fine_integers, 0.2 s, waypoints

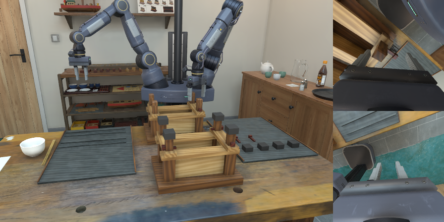R 248 -553 281, 0 0 -100, -1 -100 0, 40. L 290 104 187, 1 1 -100, -70 72 0, 102. Base. Camera 1590 -26 562, -94 -3 -34, -3 100 0
24842,-55337,28057,-31399,104,-62,4016,29030,10426,18698,-11755,29047,100,10188,0,0,0

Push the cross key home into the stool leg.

24828,-55327,28063,-31398,105,-62,4016,29083,9857,18453,-7608,30440,-21,10188,0,6,3
